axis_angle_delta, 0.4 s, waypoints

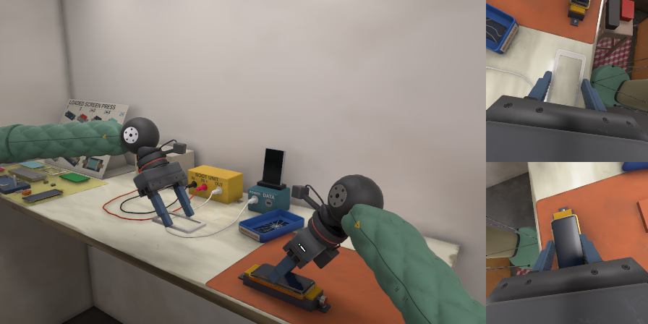R 654 87 907, -27 55 -79, 93 37 -6, 48. L 550 342 950, 20 -52 -83, -93 -37 0, 58. Camera 234 -439 1297, 51 82 -25, 85 -53 0

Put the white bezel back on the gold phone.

right position: -0.1 -0.1 -0.2; rotation: 0.41 -0.91 -0.02 3.0; gripper: 4.0
left position: 0.0 0.0 0.0; gripper: 4.8
